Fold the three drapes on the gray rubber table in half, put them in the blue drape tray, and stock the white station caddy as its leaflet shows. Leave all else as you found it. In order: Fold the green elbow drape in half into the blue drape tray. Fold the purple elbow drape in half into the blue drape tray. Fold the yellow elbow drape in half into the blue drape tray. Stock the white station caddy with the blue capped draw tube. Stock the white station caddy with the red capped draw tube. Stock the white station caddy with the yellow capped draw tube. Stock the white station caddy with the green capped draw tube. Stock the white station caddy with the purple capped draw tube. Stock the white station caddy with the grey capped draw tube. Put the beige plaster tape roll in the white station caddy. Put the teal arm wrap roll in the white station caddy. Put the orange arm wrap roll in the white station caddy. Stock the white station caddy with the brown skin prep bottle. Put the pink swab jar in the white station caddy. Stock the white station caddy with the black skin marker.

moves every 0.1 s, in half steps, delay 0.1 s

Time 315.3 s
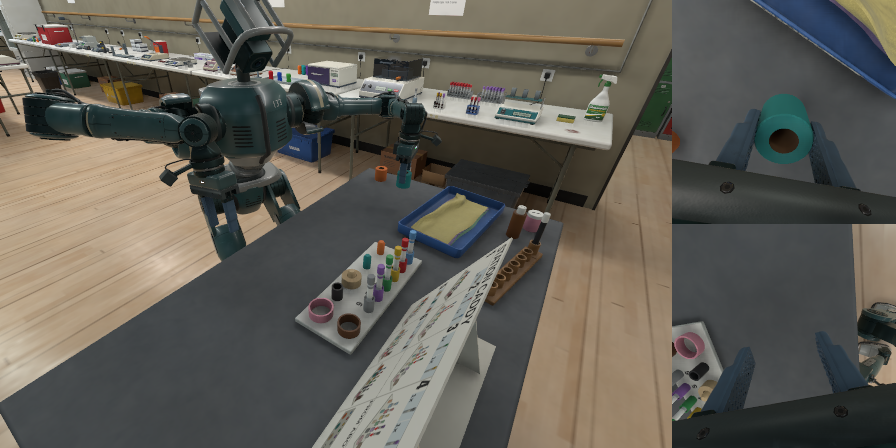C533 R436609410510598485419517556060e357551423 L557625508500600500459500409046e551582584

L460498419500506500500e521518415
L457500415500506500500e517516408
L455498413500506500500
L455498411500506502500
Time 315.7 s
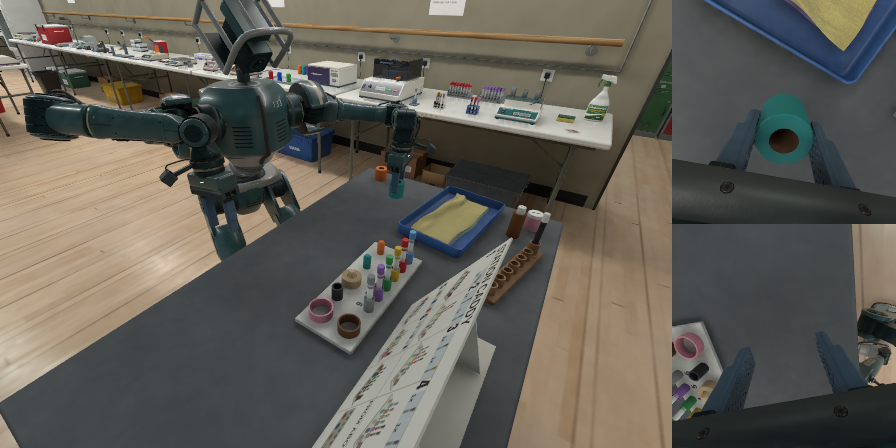C533 R436610410510598485419516556060e356551423 L548625490500600500455500410046e556586566

L453500411500506500500
L453500411498508500500e493494410
L455498413498508500500e488484416
L458498417498506500500e482488415
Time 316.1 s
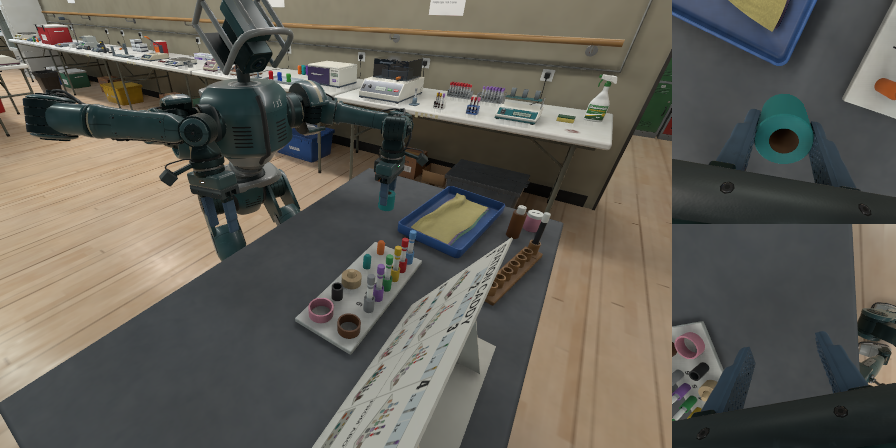C533 R436609410510598485419517556060e357551423 L538624470500600500450500413046e555588544

L458500421500506500500
L462500425500506500500
L468498429498504500500
L474500435498504500500
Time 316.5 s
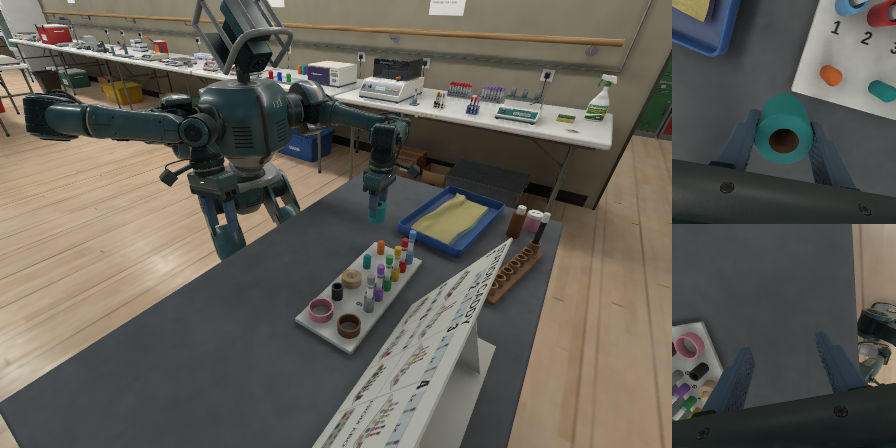C533 R436609410510598485419516556060e357551423 L529624452500600500447500415046e550586525

L478500441
L484502447500504500500
L487502450
L489502450498502500500
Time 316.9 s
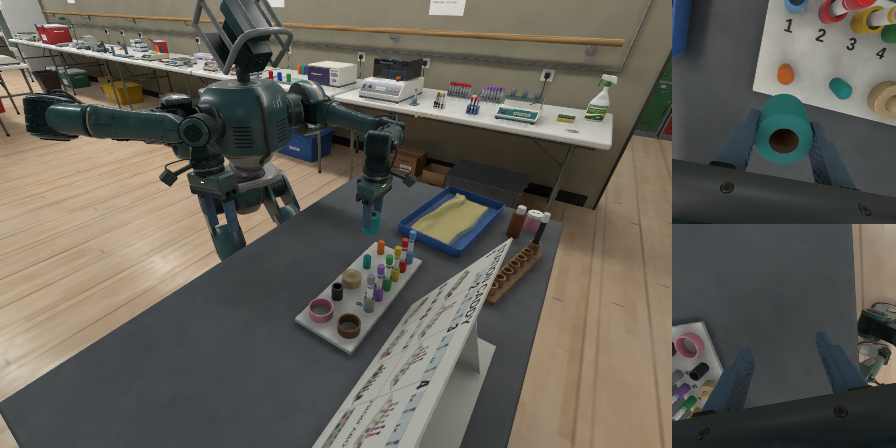C533 R436609410510598485419517556060e357551423 L524624440500600501445500417046e543585512

L491504452498502500500
L493506454
L493506456500502500500
L495506462
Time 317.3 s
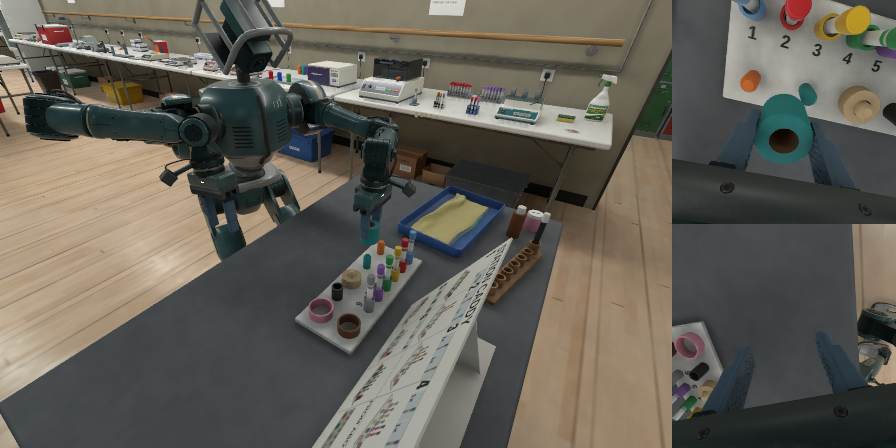C533 R436609410510598485419517556060e357551423 L522625429499600500444500417046e536584503

L497506468498502498500
L499504478
L498502486
hold
